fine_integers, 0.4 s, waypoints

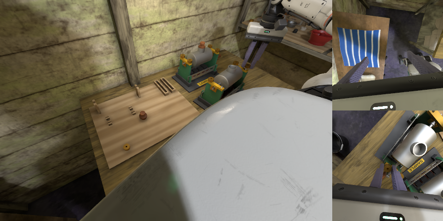R 250 -739 170, 0 1 -100, 91 42 0, 25. L 466 398 295, 0 0 -100, 0 -100 0, 128. Base. Head -46 50. Camera 124 -55 527, 45 -46 -77, -72 -70 0
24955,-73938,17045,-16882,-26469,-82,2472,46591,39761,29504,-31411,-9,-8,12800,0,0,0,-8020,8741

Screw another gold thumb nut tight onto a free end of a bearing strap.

24952,-73943,16409,-16880,-26471,-77,1962,46613,39751,29523,-31412,-11,-10,12800,-4,0,-3,-8017,8740
